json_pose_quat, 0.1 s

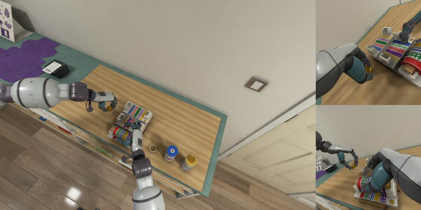R 567 40 105, 15 84 -51, 97 -1 26, 73, tips 21 11 153, 30 104 155, 6 105 155. L 666 208 107, 1 0 -100, -90 43 0, 24, tips 21 -35 153, 30 -80 155, 6 -80 155. Base. Camera 280 -222 944, 55 16 -82, 42 -90 10
{"right": {"position": [0.567, 0.040, 0.105], "rotation": [0.254, -0.573, -0.655, -0.422], "gripper": 0.073, "thumb": [0.021, 0.011, 0.153], "index": [0.030, 0.104, 0.155], "middle": [0.006, 0.105, 0.155]}, "left": {"position": [0.666, 0.208, 0.107], "rotation": [0.003, -0.535, 0.845, 0.000], "gripper": 0.024, "thumb": [0.021, -0.035, 0.153], "index": [0.030, -0.080, 0.155], "middle": [0.006, -0.080, 0.155]}, "base": [0.000, 0.000, 0.000]}

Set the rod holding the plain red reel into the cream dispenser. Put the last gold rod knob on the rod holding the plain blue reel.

{"right": {"position": [0.567, 0.025, 0.148], "rotation": [0.240, -0.574, -0.668, -0.408], "gripper": 0.074, "index": [0.030, 0.105, 0.155]}, "left": {"position": [0.666, 0.208, 0.108], "gripper": 0.009, "thumb": [0.021, -0.040, 0.152], "index": [0.030, -0.076, 0.154], "middle": [0.006, -0.078, 0.155]}}
